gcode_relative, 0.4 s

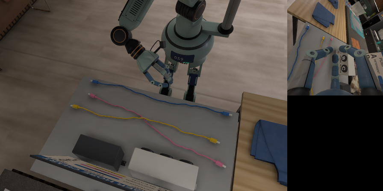R 491 6 1167, 32 82 -47, 94 -24 23, 19, tips 0 -16 147, 18 10 147, -14 8 147. Base. Camera 966 104 1864, -48 -21 -85, -30 95 -7

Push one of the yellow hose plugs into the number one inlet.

G91 G1 X114.7 Y-101.3 Z-62.4 A-7.5 B2.9 C-31.9 S18.7
